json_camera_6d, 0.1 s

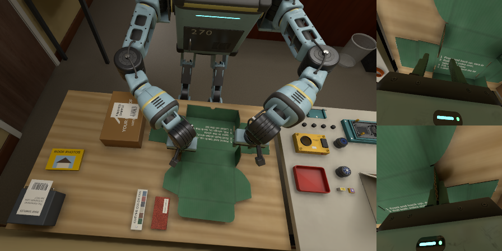R -27 102 827, -3 35 94, -99 -11 1, 2. L 213 77 766, -4 33 94, -99 -12 0, 50. Base. Camera 805, 5 -47 -88
{"right": {"position": [-0.027, 0.102, 0.827], "rotation": [-0.110, 0.929, -0.353, -0.993, -0.115, 0.008], "gripper": 0.002}, "left": {"position": [0.213, 0.077, 0.766], "rotation": [-0.113, 0.938, -0.328, -0.993, -0.118, 0.003], "gripper": 0.050}, "base": [0.000, 0.000, 0.000]}

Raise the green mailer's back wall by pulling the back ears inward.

{"right": {"position": [-0.027, 0.096, 0.826], "rotation": [-0.103, 0.857, -0.504, -0.994, -0.113, 0.011], "gripper": 0.001}, "left": {"position": [0.213, 0.077, 0.766], "rotation": [-0.113, 0.938, -0.328, -0.993, -0.118, 0.003], "gripper": 0.050}, "base": [0.000, 0.000, 0.000]}
